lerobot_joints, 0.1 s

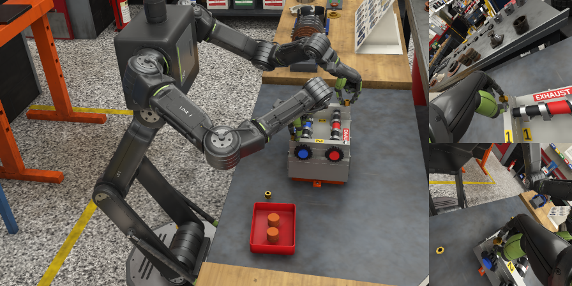R joints 67 34 -61 87 105 -91 -69, 450 -109 169, 0 0 -100, -48 88 0, 9, tips 15 30 124, 16 64 125, 6 44 74, -10 40 66, -22 39 60. L joints 55 14 -43 87 15 -99 55, 600 110 169, 0 -1 -100, -95 -30 0, 10, tips 16 -29 125, 15 -63 125, 7 -44 75, -10 -41 66, -21 -39 60. Torso joints 463. Base. Camera 559 -1371 1026, -23 79 -57, 97 22 -7
{"right_j1.pos": 67.1, "right_j2.pos": 34.3, "right_j3.pos": -61.1, "right_j4.pos": 86.8, "right_j5.pos": 104.9, "right_j6.pos": -90.9, "right_j7.pos": -68.9, "right_grip.pos": 9, "right_thumb_x.pos": 15.2, "right_thumb_y.pos": 30.3, "right_thumb_z.pos": 124.1, "right_index_x.pos": 15.7, "right_index_y.pos": 64.2, "right_index_z.pos": 125.3, "right_middle_x.pos": 6.4, "right_middle_y.pos": 43.6, "right_middle_z.pos": 74.1, "right_ring_x.pos": -10.1, "right_ring_y.pos": 40.0, "right_ring_z.pos": 66.1, "right_little_x.pos": -21.6, "right_little_y.pos": 38.7, "right_little_z.pos": 59.6, "left_j1.pos": 55.3, "left_j2.pos": 13.6, "left_j3.pos": -43.1, "left_j4.pos": 87.3, "left_j5.pos": 15.0, "left_j6.pos": -99.2, "left_j7.pos": 54.5, "left_grip.pos": 10, "left_thumb_x.pos": 15.6, "left_thumb_y.pos": -29.0, "left_thumb_z.pos": 124.6, "left_index_x.pos": 15.4, "left_index_y.pos": -63.2, "left_index_z.pos": 125.5, "left_middle_x.pos": 6.6, "left_middle_y.pos": -43.9, "left_middle_z.pos": 74.5, "left_ring_x.pos": -9.6, "left_ring_y.pos": -40.5, "left_ring_z.pos": 66.0, "left_little_x.pos": -21.1, "left_little_y.pos": -38.7, "left_little_z.pos": 59.7, "t1.pos": 463.0, "forward.pos": 0.0, "left.pos": 0.0, "turn_left.pos": 0.0}

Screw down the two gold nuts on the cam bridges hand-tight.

{"right_j1.pos": 68.6, "right_j2.pos": 31.2, "right_j3.pos": -62.1, "right_j4.pos": 82.6, "right_j5.pos": 106.3, "right_j6.pos": -96.7, "right_j7.pos": -77.8, "right_grip.pos": 0, "right_thumb_x.pos": 16.2, "right_thumb_y.pos": 37.3, "right_thumb_z.pos": 122.1, "right_index_x.pos": 16.7, "right_index_y.pos": 56.2, "right_index_z.pos": 123.3, "right_middle_x.pos": 6.4, "right_middle_y.pos": 43.8, "right_middle_z.pos": 73.8, "right_ring_x.pos": -10.1, "right_ring_y.pos": 40.0, "right_ring_z.pos": 65.1, "right_little_x.pos": -20.6, "right_little_y.pos": 38.7, "right_little_z.pos": 58.6, "left_j1.pos": 57.2, "left_j2.pos": 11.2, "left_j3.pos": -45.3, "left_j4.pos": 84.5, "left_j5.pos": 11.7, "left_j6.pos": -104.6, "left_j7.pos": 63.3, "left_grip.pos": 0, "left_thumb_x.pos": 16.6, "left_thumb_y.pos": -46.0, "left_thumb_z.pos": 119.6, "left_index_x.pos": 17.4, "left_index_y.pos": -47.2, "left_index_z.pos": 120.5, "left_middle_x.pos": 6.6, "left_middle_y.pos": -43.9, "left_middle_z.pos": 72.5, "left_ring_x.pos": -9.6, "left_ring_y.pos": -40.5, "left_ring_z.pos": 65.0, "left_little_x.pos": -21.1, "left_little_y.pos": -39.7, "left_little_z.pos": 58.7, "t1.pos": 462.5, "forward.pos": 0.0, "left.pos": 0.0, "turn_left.pos": 0.0}
